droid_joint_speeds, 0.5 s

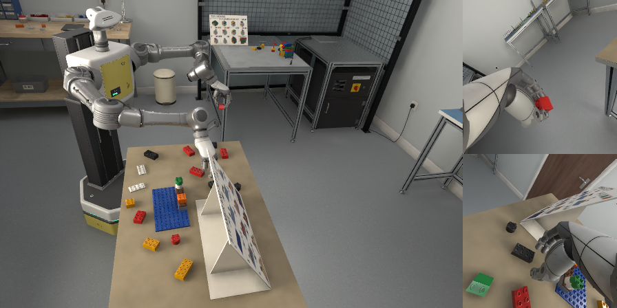R joints 82 50 -85 84 57 -81 100, 799 -289 75, -1 0 -100, 73 -69 -1, 43, tips 14 21 134, 26 80 135, 7 81 135, -11 43 71. L joints 68 67 -69 128 48 -90 99, 625 254 97, 0 0 -100, -92 -39 0, 25, tips 15 -29 133, 26 -70 135, 7 -70 135, -11 -47 60. Torso joints 602. Base. Camera 1192 -1178 884, -26 76 -59, 93 37 7

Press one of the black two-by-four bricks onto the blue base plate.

[-0.03, -0.06, -0.01, -0.11, -0.03, 0.11, -0.11, 0.58, 0.000, 0.000, 0.000, 0.000, 0.000, 0.000, 0.000, 0.000, 0.000, 0.000, 0.000, 0.000, 0.00, 0.00, 0.00, 0.00, 0.00, 0.00, 0.00, 0.90, 0.000, 0.000, 0.000, 0.000, 0.000, 0.000, 0.000, 0.000, 0.000, 0.000, 0.000, 0.000, 0.000, 0.000, 0.000, 0.000]
